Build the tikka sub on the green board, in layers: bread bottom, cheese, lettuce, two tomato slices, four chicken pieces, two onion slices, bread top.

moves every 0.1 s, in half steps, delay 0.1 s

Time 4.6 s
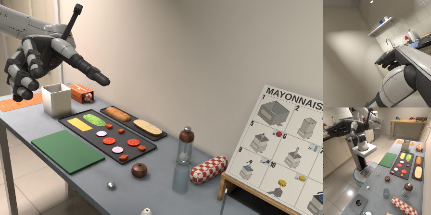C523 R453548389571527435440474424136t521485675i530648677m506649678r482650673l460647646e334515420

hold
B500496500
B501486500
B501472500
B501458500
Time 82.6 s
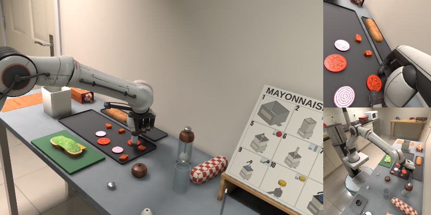C523 R481654513500600501503499600032t522529660i522604661m509561605r486557594l470555585e410556416

R498518496
R500514498
R500512498
hold
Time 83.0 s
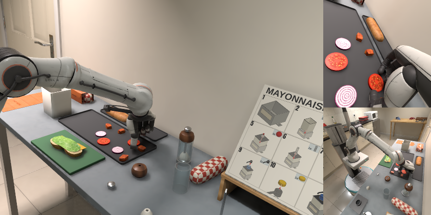C523 R480655513500600501504499600033t522529659i522604661m509561605r486557594l470555585e410556416

hold
R502518496t502506496i501495496
R504524496t503511495i502490495
R502522498t500505499i500496500r500500499l500500499
R500516498t501512496i502490496m500500496r500500496l501501497
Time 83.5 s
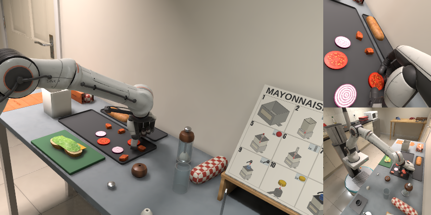C523 R481657513500600501504499600023t524535655i524598656m509561605r486557594l470555585e411557417

Rt502520493i503483492l501501496
Rt503521491i504481491m500500495r500500496l501501496
Rt502520493i503482493m500500495r500500496l501501496
Rt502517495i502484495m500500496r500500496
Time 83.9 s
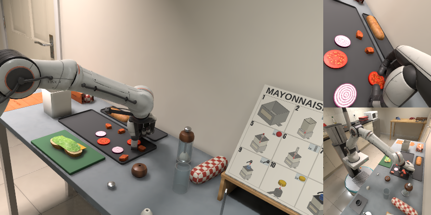C523 R481658513500600501503499600012t524543651i525591653m509561600r486557589l470556580e411557417

Rm500500496r500501496l500501497
Rt502514496i502487496m500500496r499501496l500501497
Rt502511497i502489497m500500496r499501496l500501497
Rt501507499i501493499m500500496r499501496l500501497
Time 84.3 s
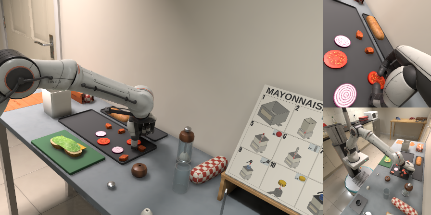C523 R481658513500600501503499600008t524546652i525589653m509562594r486558584l470558576e411557417

Rt501504499i501495500m500501497l500501497
Rt501503500i500496500m500501497r500502498l500501498
Rt501502500i500497500m500502498
R498506496m500501500r500502499
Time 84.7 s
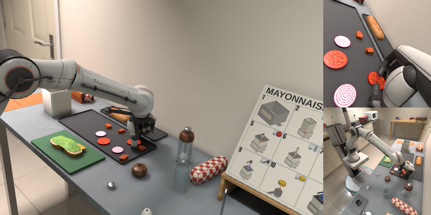C523 R481657513500600502503498600011t524544653i525590655m509563589r486559580l469559572e411557417

R498500496i500498501r500501500l501500501
R498498496t500503500m500500502r500500501l501499501
R498494496m500500502r500500502l501499502
R498490496m500500502
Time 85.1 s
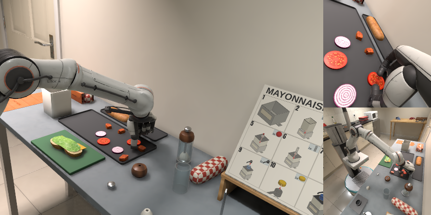C523 R481657513500600501503499600014t524542654i524591656m509563591r486560581l469559573e411557417

R500486496
R500482498m500499501r499500501
R500478498m500499501l500499501
R496472496
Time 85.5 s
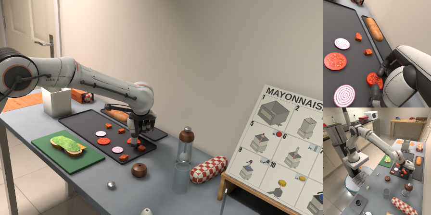C523 R481654512500600501503499600013t524543655i524591657m509563592r486560582l469558574e410556416

R490468494m500500501l501500501
R484462490
R480458488
R482466490
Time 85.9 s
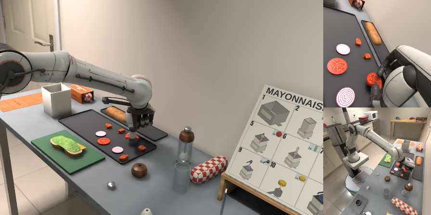C523 R479647511500600501503499600012t524543655i525590657m509563593r485560583l469558575e408553414

R488480494t500503499r500499500
R494492496
hold
hold
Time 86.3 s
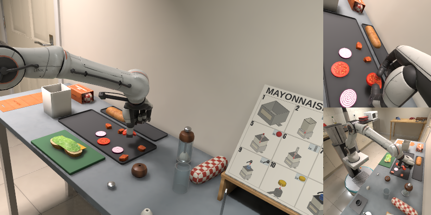C523 R477643510500600501503499600012t524544654i525590657m509563593r485559583l469558576e405551412

hold
R476494486500502500500
R450488474500504500500
R428482464500506500500i501497499
R418484458500508500500
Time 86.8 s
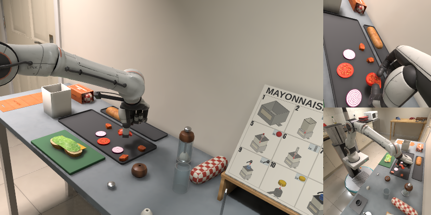C523 R471642508500600501505499600012t524544654i525590657m509563594r485559583l469558576e400547409

R410490453498508500500
R406494453498508502500i500497499
R408498453498508502500
R408500451498508502500
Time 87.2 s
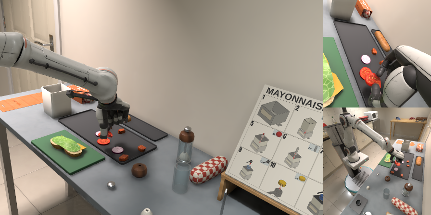C523 R452640498500600501512499599011t524544654i525590657m509563594r485559583l469558576e385538397

R408504453500508500500t500503499
R412510455500508500500t500502500i500499500
R432520464498506502500t500499501i500501501m500498511r501496506l501498509
R454530476
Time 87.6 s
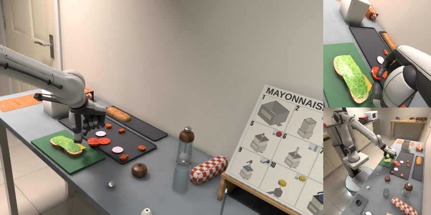C523 R432641489501600502519498598007t524547654i525587656m509563594r485559583l469558576e370534383

R478530490m500500505r500497505
R496520496498500502500m500501502r500500503l500499502
R500510498m499501502
Rr500501502
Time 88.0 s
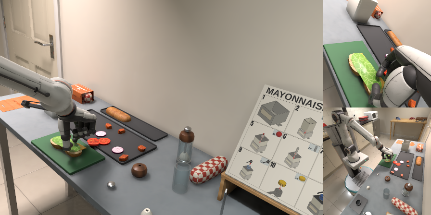C523 R426647486500600501520499598008t524545655i525588657m509561603r486555590l470556584e368533381

Rr500501502
R500496498t500498500i499502500
R504480502500498500500t500492500i499507500r500501502
R510464510500492500500t499486502i498512499m500500501
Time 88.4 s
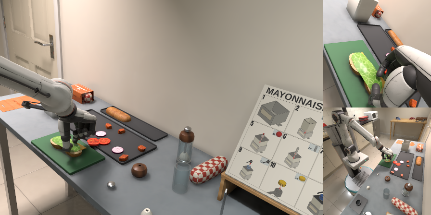C523 R426647485500600500520500598011t524544655i525590657m508562605r486556593l470555585e368533381

R530466532500476500500t495485510i498511507
R548482556500462500500i498507507
R558498570500454502500t498496505i498506507
R560506570500454502500
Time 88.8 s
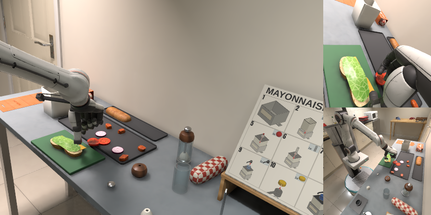C523 R433642495500600500499500600034t520527664i522603663m508562606r486557594l470555585e374534388

R552508556502462500500t501500500
R538508542502470500500t500499501
R520504522502484500500t501499501
hold
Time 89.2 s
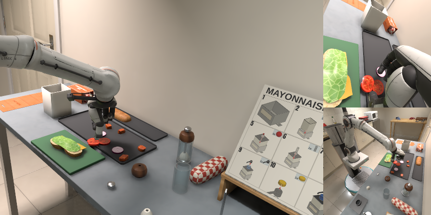C523 R443644506500600499472501596036t521527665i521606666m508562606r486557594l470555585e391542405

hold
hold
R490512494502500500500
R482524492
